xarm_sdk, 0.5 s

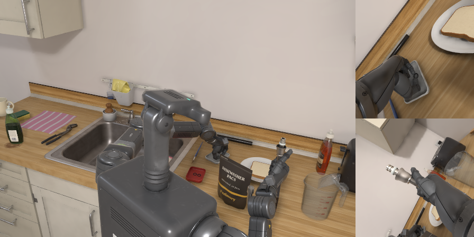R 517 -40 243, 55 80 26, 81 -58 7, 0, tips 64 97 78, 23 43 57, 5 43 52, -12 41 46, -28 38 49. L 667 282 3, 2 0 -100, -100 1 -2, 4, tips 18 -34 106, 18 -61 107, 7 -44 71, -10 -40 63, -21 -39 57. Base. Camera -418 -475 865, 64 62 -45, 70 -71 2
right.set_servo_cartesian([517.5, -40.4, 242.9, 14.3, -74.6, -139.2])
right.set_gripper_position(0)
right.move_thumb(63.8, 96.6, 78.3)
right.move_index(22.8, 43.2, 57.1)
right.move_middle(5.5, 42.6, 51.6)
right.move_ring(-12.1, 41.4, 46.3)
right.move_little(-28.2, 38.4, 49.0)
left.set_servo_cartesian([667.3, 282.0, 3.5, -179.1, 0.2, -90.6])
left.set_gripper_position(31)
left.move_thumb(17.9, -33.7, 105.9)
left.move_index(18.1, -60.8, 107.5)
left.move_middle(6.6, -43.7, 71.1)
left.move_ring(-9.6, -40.4, 63.2)
left.move_little(-20.9, -39.3, 57.2)
base.move(0.0, 0.0, 0.0)

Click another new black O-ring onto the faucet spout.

right.set_servo_cartesian([517.5, -40.4, 243.1, 13.8, -75.0, -138.7])
right.move_thumb(64.5, 95.4, 79.5)
right.move_index(22.9, 44.9, 55.8)
right.move_middle(5.2, 45.5, 52.2)
right.move_ring(-12.1, 43.4, 45.7)
right.move_little(-28.4, 39.8, 48.2)
left.set_servo_cartesian([667.3, 282.8, -1.5, -179.1, 0.2, -90.7])
left.set_gripper_position(27)
left.move_thumb(17.9, -34.1, 105.8)
left.move_index(18.1, -60.2, 107.3)
left.move_middle(6.6, -43.7, 71.6)
left.move_ring(-9.7, -40.4, 63.0)
left.move_little(-20.6, -39.3, 57.1)
base.move(0.1, 0.0, 0.0)
